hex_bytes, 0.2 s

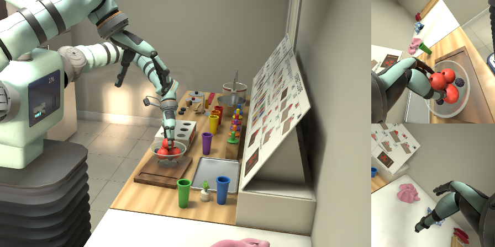R -83 234 813, 0 100 0, 98 0 -19, 81, tips 13 -10 103, 18 89 104, 3 90 105. L -43 597 1338, 0 100 0, -24 0 97, 34, tips 12 -7 105, 13 -71 106, 5 -36 60. Base. Camera 697, 1 36 93, 100 -3 0

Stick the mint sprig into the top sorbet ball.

8008008008008008000008008008008008008008008008007FD8017D38008008009498008008008008008008007FF80F800800800
